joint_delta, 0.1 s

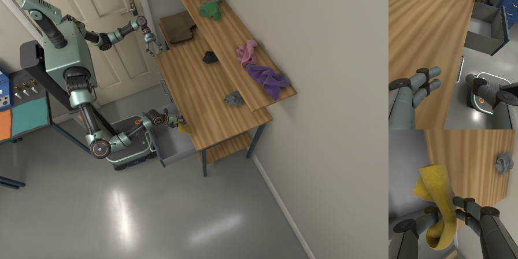R joints -15 60 114 44 -52 24, 504 -417 911, 60 5 -80, 80 0 60, 12, tips 0 -22 146, 12 7 147, -12 8 147. L joints 17 25 87 71 -95 24, 522 221 910, 10 -72 -68, -96 -24 12, 40, tips 0 29 145, 12 -28 146, -12 -28 146. Torso joints 742. Base. Camera 417 -1085 2148, 10 43 -90, 93 -35 -6

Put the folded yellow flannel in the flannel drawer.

R455553519511525545488t500511497i500492497m500493497 L500500500500500500501t500500500i500500500m500500500 B500500500
